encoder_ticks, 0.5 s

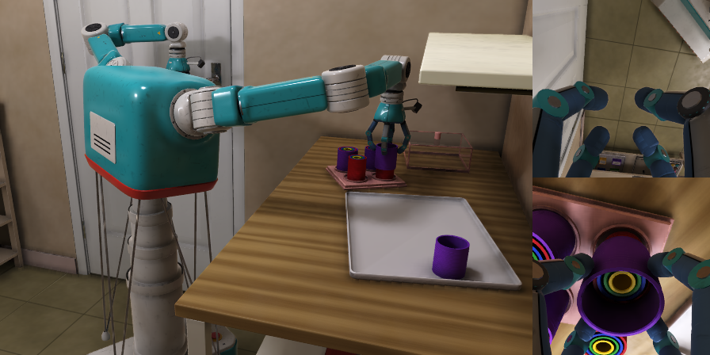R joints 90 76 -77 82 -78 92 -6, 523 -417 102, 0 1 -100, -86 -51 0, 55, tips 0 -35 123, 34 0 123, 0 34 123, -34 0 123. L joints 142 108 -118 131 -65 93 -45, 302 385 161, -1 0 -100, 0 -100 0, 31, tips 0 23 123, 22 0 123, 0 -22 123, -22 0 123. Torso joints 331. Base. Camera -526 -1283 474, 56 76 -33, 81 -59 1
3073,2911,1170,2976,1166,3091,1982,55,0,-35,123,34,0,123,0,34,123,-34,0,123,3659,3282,706,3540,1308,3111,1537,31,0,23,123,22,0,123,0,-22,123,-22,0,123,331,0,0,2048

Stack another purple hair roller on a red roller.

3036,2907,1163,2990,1153,3047,1987,39,0,-31,122,29,-1,122,0,30,122,-29,-1,122,3659,3281,706,3540,1307,3111,1537,32,0,23,123,23,0,123,0,-23,123,-23,0,123,331,0,0,2048
